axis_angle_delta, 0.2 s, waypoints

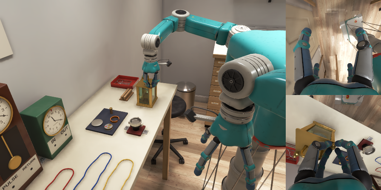R 454 -227 139, 1 0 -100, 66 75 0, 15, tips 0 -14 123, 14 0 123, 0 14 123, -14 0 123. L 299 341 234, 0 0 -100, 40 -91 0, 126, tips 0 73 123, 73 0 123, 0 -73 123, -73 0 123. Base. Camera 473 663 604, 2 -86 -51, -100 -1 -3

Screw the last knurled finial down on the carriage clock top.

right position: 0.0 0.0 0.0; rotation: -0.06 -0.06 -1.00 0.4; gripper: 1.3; thumb: 0.0 0.2 0.0; index: -0.1 0.0 0.0; middle: 0.0 -0.2 0.0; ring: 0.2 0.0 0.0
left position: 0.0 0.0 0.0
base: 0.0 0.0 0.0
